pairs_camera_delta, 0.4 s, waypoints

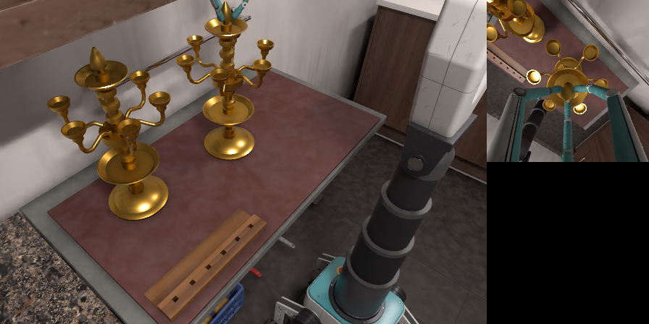R -42 -354 872, 0 71 70, 49 -61 62, 25, tips 0 -19 198, 16 10 198, -17 9 198. Base. Camera 791, 1 -71 -70

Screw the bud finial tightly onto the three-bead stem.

position x=+0 y=-1 z=-2 rotation rx=+0.0 ry=-0.1 rz=+0.0 grip=+1 thumb thumb_x=+0 thumb_y=-1 thumb_z=+0 index index_x=+1 index_y=+0 index_z=+0 middle middle_x=-1 middle_y=+0 middle_z=+0 | base forward=+0 left=+0 turn_left=+0.0
